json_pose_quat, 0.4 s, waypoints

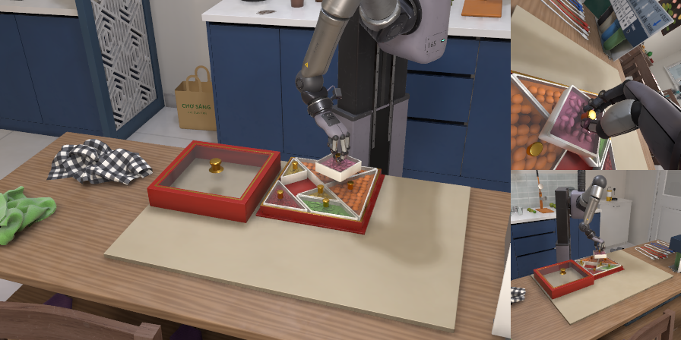R 187 -420 123, 7 0 -100, 99 -10 7, 7, tips 12 27 104, 21 45 106, 5 47 105, -8 35 48. Base. Camera 1122 -1307 852, -71 48 -51, 59 81 -6
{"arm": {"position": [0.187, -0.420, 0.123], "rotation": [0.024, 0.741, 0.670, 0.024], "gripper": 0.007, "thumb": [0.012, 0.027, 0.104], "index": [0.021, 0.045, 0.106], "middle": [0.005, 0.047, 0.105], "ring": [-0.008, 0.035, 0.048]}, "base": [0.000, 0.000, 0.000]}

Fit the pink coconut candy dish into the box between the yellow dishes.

{"arm": {"position": [0.123, -0.489, 0.097], "rotation": [0.024, 0.815, 0.579, 0.017], "gripper": 0.000, "thumb": [0.013, 0.036, 0.102], "index": [0.019, 0.041, 0.104], "middle": [0.005, 0.044, 0.103], "ring": [-0.008, 0.036, 0.047]}}
